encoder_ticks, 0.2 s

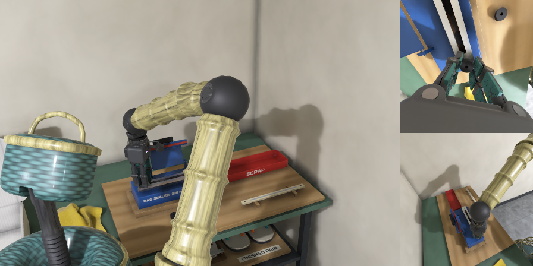R joints 145 9 49 105 144 61 144, 625 91 954, 0 1 -100, -99 -10 0, 23. Torso joints 437. Camera -472 -503 1777, 84 28 -47, 30 -95 -3
3694,2148,2601,3243,3685,2737,3687,23,437

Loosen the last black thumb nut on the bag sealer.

3658,2175,2647,3242,3633,2768,3514,17,437
